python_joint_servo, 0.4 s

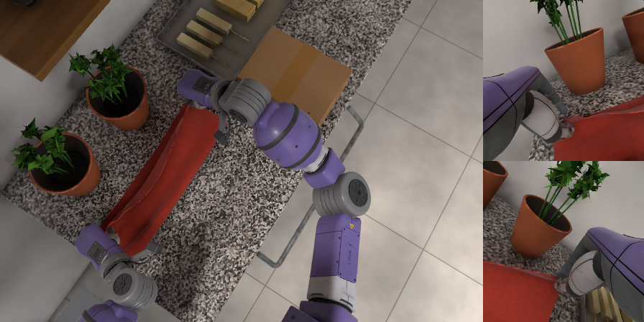R joints 81 70 -15 85 68 -69 0, 591 -498 101, 26 -4 -96, 97 0 26, 0, tips 15 38 124, 16 52 126, 6 45 63, -10 43 56. L joints 124 4 -92 93 31 -79 103, 604 -154 31, 36 -25 -90, -93 -8 -35, 7, tips 15 -31 124, 15 -63 125, 6 -44 73, -10 -40 65. Torso joints 313. Camera 264 -212 1023, 15 -24 -96, -84 -54 0
right.servo_j([1.413, 1.217, -0.262, 1.491, 1.194, -1.212, 0.000])
right.gripper.move(0.000)
right.move_thumb(0.015, 0.038, 0.124)
right.move_index(0.016, 0.052, 0.126)
right.move_middle(0.006, 0.045, 0.063)
right.move_ring(-0.010, 0.043, 0.056)
left.servo_j([2.162, 0.078, -1.612, 1.617, 0.533, -1.370, 1.804])
left.gripper.move(0.007)
left.move_thumb(0.015, -0.031, 0.124)
left.move_index(0.015, -0.063, 0.125)
left.move_middle(0.006, -0.044, 0.073)
left.move_ring(-0.010, -0.040, 0.065)
torso.move(0.313)

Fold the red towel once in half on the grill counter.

right.move_thumb(0.016, 0.053, 0.119)
right.move_index(0.018, 0.039, 0.121)
right.move_middle(0.006, 0.044, 0.063)
right.move_ring(-0.010, 0.042, 0.056)
left.servo_j([2.165, 0.102, -1.601, 1.633, 0.565, -1.386, 1.781])
left.gripper.move(0.011)
left.move_thumb(0.015, -0.028, 0.124)
left.move_index(0.015, -0.066, 0.126)
left.move_middle(0.006, -0.044, 0.074)
left.move_ring(-0.010, -0.040, 0.067)
